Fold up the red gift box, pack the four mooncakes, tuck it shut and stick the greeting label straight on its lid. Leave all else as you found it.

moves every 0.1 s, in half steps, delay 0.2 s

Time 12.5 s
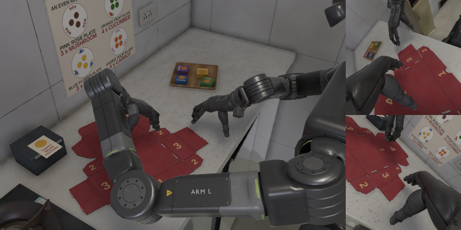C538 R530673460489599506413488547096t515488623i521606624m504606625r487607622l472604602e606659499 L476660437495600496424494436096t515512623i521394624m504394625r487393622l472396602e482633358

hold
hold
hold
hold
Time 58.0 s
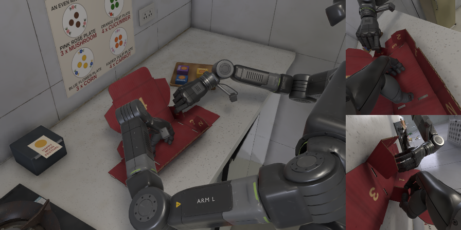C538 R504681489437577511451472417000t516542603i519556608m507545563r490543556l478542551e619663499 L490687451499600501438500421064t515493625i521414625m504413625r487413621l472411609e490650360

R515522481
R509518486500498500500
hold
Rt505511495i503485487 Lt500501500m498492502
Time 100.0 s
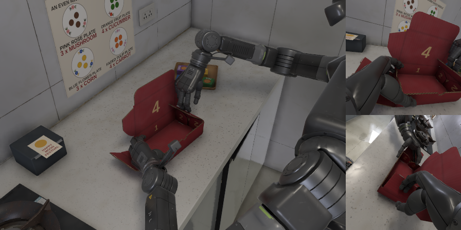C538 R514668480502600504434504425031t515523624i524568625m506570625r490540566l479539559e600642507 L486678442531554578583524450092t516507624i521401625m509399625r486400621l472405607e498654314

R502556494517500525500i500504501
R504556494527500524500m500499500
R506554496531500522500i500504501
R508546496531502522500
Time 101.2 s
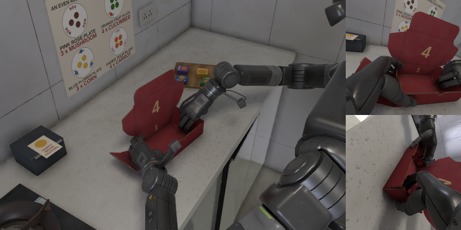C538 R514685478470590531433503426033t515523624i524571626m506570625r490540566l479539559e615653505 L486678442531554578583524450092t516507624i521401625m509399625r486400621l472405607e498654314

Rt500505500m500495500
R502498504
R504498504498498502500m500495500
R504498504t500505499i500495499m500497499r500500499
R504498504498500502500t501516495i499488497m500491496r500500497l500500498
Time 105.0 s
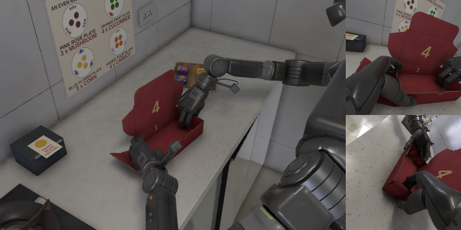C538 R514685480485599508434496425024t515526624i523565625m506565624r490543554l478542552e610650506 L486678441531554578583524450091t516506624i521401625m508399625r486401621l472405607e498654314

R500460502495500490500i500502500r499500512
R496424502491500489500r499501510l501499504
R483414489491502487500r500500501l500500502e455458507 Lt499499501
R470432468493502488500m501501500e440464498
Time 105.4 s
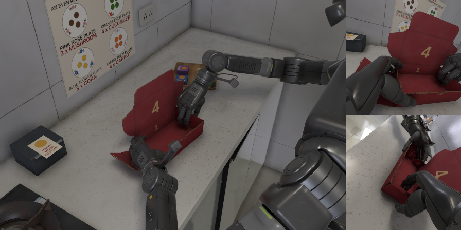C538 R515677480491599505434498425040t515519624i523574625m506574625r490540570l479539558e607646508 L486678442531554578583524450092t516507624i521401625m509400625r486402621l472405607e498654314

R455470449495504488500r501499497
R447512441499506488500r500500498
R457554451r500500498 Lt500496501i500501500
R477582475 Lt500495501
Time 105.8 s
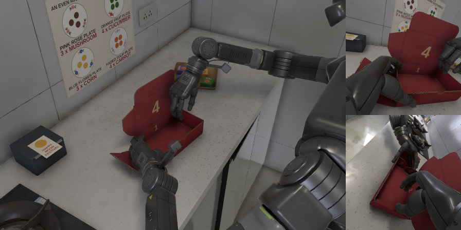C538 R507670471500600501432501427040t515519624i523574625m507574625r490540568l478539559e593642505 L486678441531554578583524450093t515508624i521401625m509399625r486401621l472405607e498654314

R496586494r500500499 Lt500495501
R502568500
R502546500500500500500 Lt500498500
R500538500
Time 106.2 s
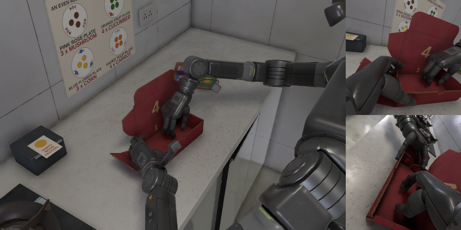C538 R504686468501600501432502427040t515519624i523574625m507574625r490540567l478539559e592649501 L486678441531554578583524450090t515506625i522402625m509400625r486402621l472405607e498654314

R502532502i500502501m500500501 Lt500499500
R504532504
Rt501504500i500501501m500500501r500500499
Rt501509500i500499501m500498500r500500497l501500498
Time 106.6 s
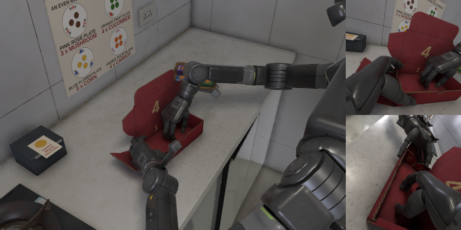C538 R503687467500600501432501427039t515518624i524571624m507573624r490540567l478539559e592650500 L486678441531554578583524450090t515506624i522402625m509399625r486401621l472405607e498654314

Ri500499500
Rt501508499r500500497l501500497 Li499499500m498502501
Rt501507499i500501500r500500497 Lt500503499i499496499m498499500r502501501l500496498
Rt500505500m500501501r500500497l500500498 Lt500508497i500491497m498494498r502494499l500492496
Rt500504500i500501501r500501498l500501498 Lt500511496i500489496m497491498r501488498l500489494
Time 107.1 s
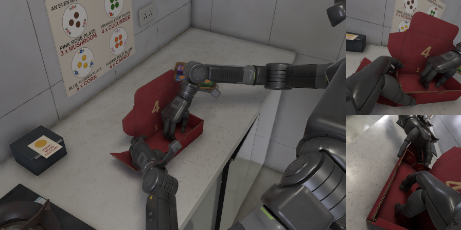C538 R503687467500600501432501427038t515518624i524571624m507571624r490540563l479539557e592650500 L486678441531554578583524450091t515506624i521401625m509399625r486401621l472405607e498654314

Ri500502501m500502501l500501500 Li500491497m497491498r501488498
Rt500503500r500501501l500500501 Lm496492498r501491498
Rl500499502 L492504502r500498499l500496497
Rt500502500r500500502 L494496498m495499500
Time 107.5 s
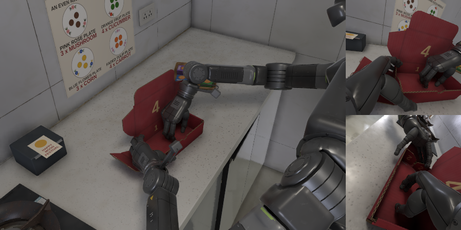C538 R503687467500600501432501427038t515518624i524571624m507571624r490540561l479540555e592650500 L486679441532554578583523450096t515516621i522390622m509389623r487388619l472395602e498654314

Rr500500502l500500502 L492484496m494500501r501502501l499496498
L490470491494500500500m493501501r501503501
Rm500503501 L489460487490502501500m494502500e469436488
Ri500503501r500500501 L483450481482508503500m498502500l500499499e457404487
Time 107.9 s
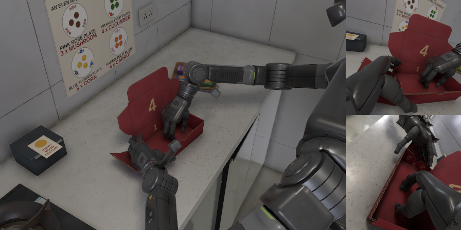C538 R503687467500600501432501427038t515518624i524571624m507571624r490541563l478540557e592650500 L486677440532555577584522450096t515517620i521389621m504386622r487387618l472393600e497651313

L475442475476510505500m502502500e457384489
L474438472472512506500r500499500e467388488
L475444475472510506500m503501500e478406493
L487466485482508503500e488444497
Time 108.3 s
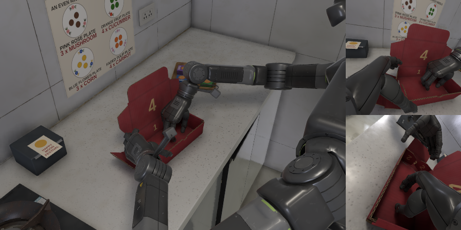C538 R503687467500600501432501427038t515518624i524571624m507571624r490541564l478540558e592650500 L483668436534564569581518444096t515517620i521389621m501388622r487389619l472391599e490635311

L494488498
hold
Rt500503500i500502501m500502501
hold
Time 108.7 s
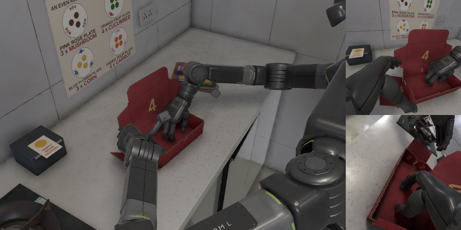C538 R503687467500600501432501427038t515518624i524571624m507571624r490541564l478540558e592650500 L480661431535573558577513438096t515517620i521389621m504389622r487388619l472391599e487623310

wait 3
L498500506
hold
Rt500502500
hold
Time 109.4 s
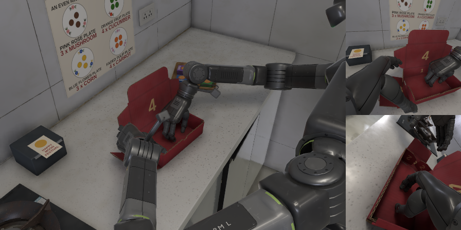C538 R503687467500600501432501427038t515518624i524571624m507571624r490541564l478540558e592650500 L480660432535573559577513438096t515517620i521389621m504389622r487388619l472391599e487623310

Ri500503501
Rm500503501
Lt500499501i501502501m500501501r500511502l500502502
Lt500497502i502503502m501502502r500538498l501521508
Lt500495503i502504503m502504503r501564474l505558498
Lm502504502r502557451l507566471
Lr500530456l505542453
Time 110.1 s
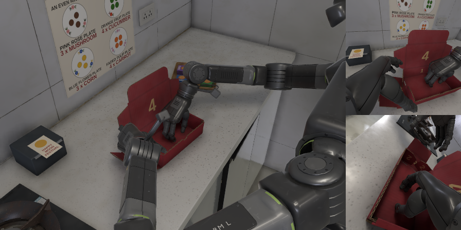C538 R503687467500600501432501427038t515518624i524571624m507571624r490541564l478540558e592650500 L480660432535573559577513438096t515516622i523391623m505390624r488416619l473406606e487623310

Lr500505476l502513466
Lr501500491l500500485
Lt500497501i500501500m500501500r501500495l501499496
Rt500503500i500502501m500502501 L494502498500508506500t500490501i500506501m500506500
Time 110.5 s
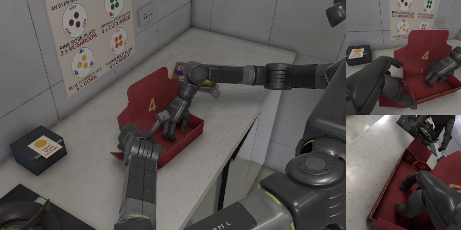C538 R503687467500600501432501427038t515518624i524571624m507571624r490541564l478540558e592650500 L480660432535573559577513438096t515512623i523395625m506393625r489459569l478462562e487623310

L488504491501522516500t500485501i500511500m500512500
L483506485501530520500t500487500m500512500l500500499
Rr500500499 L479506485501530522500t500489500i501505498m500512500
L479504485501530522500t500488500i501506499m500512500
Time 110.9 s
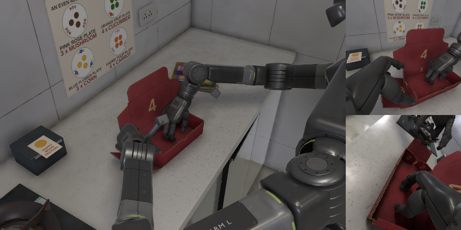C538 R503687467500600501432501427038t515518624i524571624m507571624r490541564l478540558e592650500 L479661430535575555570518431080t515500625i523406627m506402625r490460567l479461560e487621310

L479504487503532522500t500485500i500511500m500512500
L479504487503534522500t500487500i500513500m500512500
Ri500503501 L481506487503534524500t500490500i500512500m500512500
Rm500503501r500500501 L483504487503534524500t500498500i500511500m500510500
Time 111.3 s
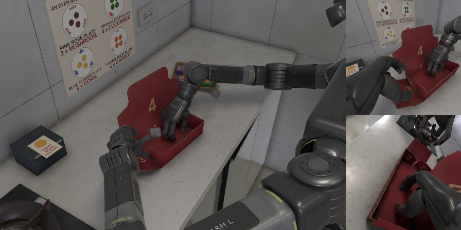C538 R503687467500600501432501427038t515518624i524571624m507571624r490541564l478540558e592650500 L474662426534581548546530417048t515482625i524419625m506419625r490460566l478461559e488621308

L481504487501534524500t500498500i500505500m500505500
L479504487501534524500t500502500i500501500m500501500
L479504489501534524500t500494499i500502500m500502499r500500499
L481504489501534524500t500499500i500502500m500501500r500500499
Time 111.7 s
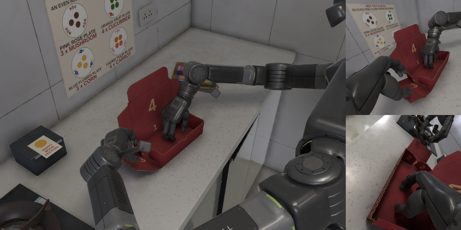C538 R503687467500600501432501427038t515518624i524571624m507571624r490541564l478540558e592650500 L471663422531585542523536409035t515478625i524428625m506428625r490460566l479461559e488625309

L481502489501532524500t500496500m500502500
L479504487503532522500t500501500m500500501r500500501
L479504489503534522500e493504522
L479506487505534522500e491500523
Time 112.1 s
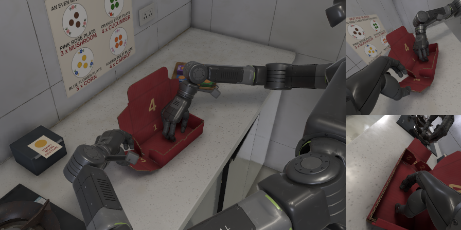C538 R503687467500600501432501427038t515518624i524571624m507571624r490541564l478540558e592650500 L466664419525590536491539408031t515475624i524429625m506430625r490460566l479461559e487628313

L477510487507532522500
L473524480513528515500
L471538476524520505500
L477548481528512496500
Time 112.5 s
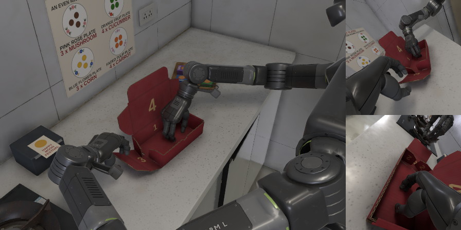C538 R503687467500600501432501427038t515518624i524571624m507571624r490541564l478540558e592650500 L461666415520591536465541416032t515477624i524429625m506429626r490460566l479461559e485630318

Ri500502501 L492552496527504492500
Rm500502501 L504542508519500491500
Rr500500499 L505524510
hold
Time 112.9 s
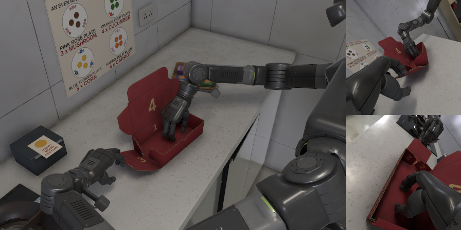C538 R503687467500600501432501427038t515518624i524571624m507571624r490541564l478540558e592650500 L459675413525583550463556426032t515477624i524429625m506429626r490460566l479461559e487637319

hold
hold
L507492512
L517486525
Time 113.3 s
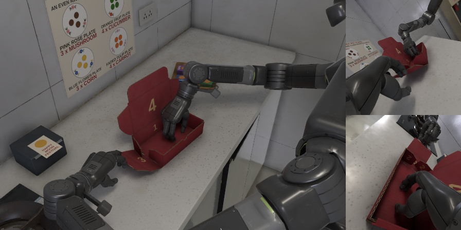C538 R503687467500600501432501427038t515518624i524571624m507571624r490541564l478540558e592650500 L460676414526582551464558427032t515477624i524429625m506429626r490460566l479461559e488639320

Ri500503501 L522482531494502504500
Rr500500501 L522482531488504507500
Rt500503500m500503501 L520478529479504511500
L518478527475504511500
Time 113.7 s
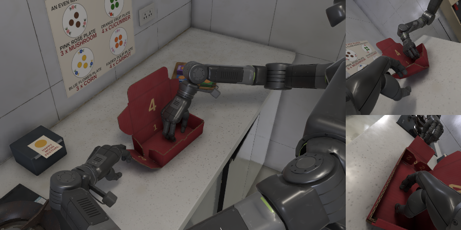C538 R503687467500600501432501427038t515518624i524571624m507571624r490541564l478540558e592650500 L463673418524584548461554425032t515477624i524430625m506430626r490460566l479461559e487638321

L511488519484504507500
L503498510492502504500
Lm500499500
Rm500502501 L500504504
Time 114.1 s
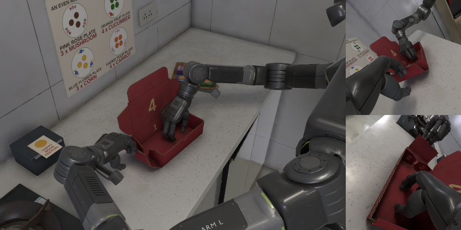C538 R503687467500600501432501427038t515518624i524571624m506571624r490541565l478540558e592650500 L466670421520590537457543421032t515477624i524430625m506430625r490460566l479461559e485633323

Rr500500499 L500504504500500500500
L507498512502502498500
L520490529504504498500
L530484542504506496500
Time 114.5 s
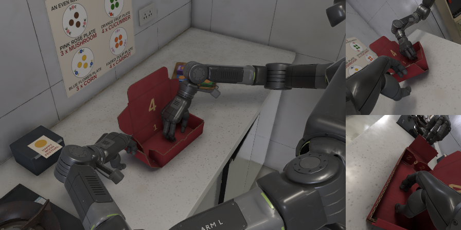C538 R503687467500600501432501427038t515518624i524571624m506571624r490541564l478540558e592650500 L466669422521590538457543421032t515477624i524430625m506430625r490460566l479461559e485633323

L535482548502506498500
L535486550498510502500m501500500
L535492552490514505500e485484547
L533498552483516509500
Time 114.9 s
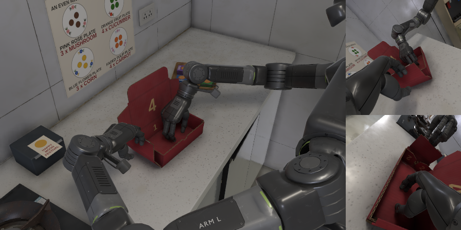C538 R503687467500600501432501427038t515518624i524571624m506571624r490541564l478540558e592650500 L472666429523589539454545423032t515477624i524430625m506429625r490460566l479461559e484634326

L533502550481516513500
L531512546479516517500
L526524538477512519500
L518528527477508523500m499500500
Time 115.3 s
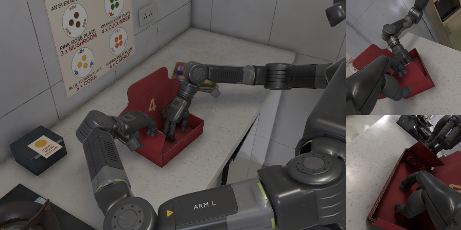C538 R503687467500600501432501427038t515518624i524571624m506571624r490541564l478540558e592650500 L479666439520594526443533425032t515477624i524430625m507429625r490460566l479461559e481631337

L511530515480504529500
L506532506488500533500
Rt500503500i500502501 L502542500498498534500e499488486
L502548498508496535500
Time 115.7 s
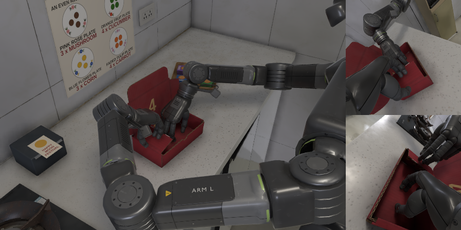C538 R503687467500600501432501427038t515518624i524571624m507572624r490541564l478540558e592650500 L483672443500599510435508425033t515477624i524429625m506429625r490460566l479461559e480626347

Rl501500499 L502554496514496535500
L504552496516498533500i500501500
L504542496518500531500i500502500
L504526498517500523500
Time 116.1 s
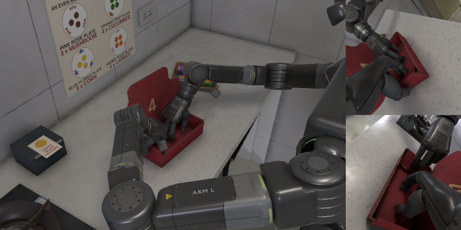C538 R503687467500600501432501427038t515518624i524571624m507572624r490540564l479540557e592650500 L483681442479596517436499423032t515477624i524429625m506429625r490460566l479461559e480626343

L500512500
L498504502502500504500
hold
hold
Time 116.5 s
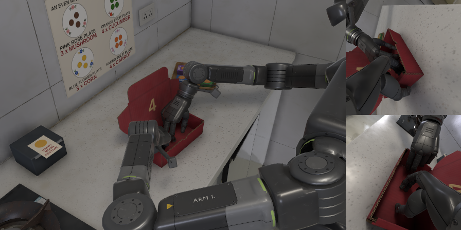C538 R503687467500600501432501427038t515518624i524571624m507572624r490540564l479540557e592650500 L483685442466591525436497423032t515477624i524430625m506429625r490460566l479461559e481629337

L496500500500500498500m500501500
L494500500502500498500t500496500i500500501m500505500
L494500498502500498500i499500500
L494500498502502498500t500496500i500501500m500505500
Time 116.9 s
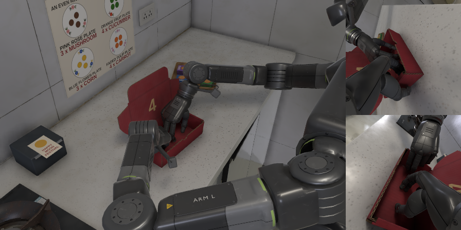C538 R503687467500600501432501427038t515518624i524571624m507572624r490540564l479540557e592650500 L483685442466591525436497423032t515477624i524429625m506430625r490460566l479461559e481629337

L494500498t500496500m501500500
L492500498502502498500m500500499
Lt500497500
L494500498502500498500t500497500
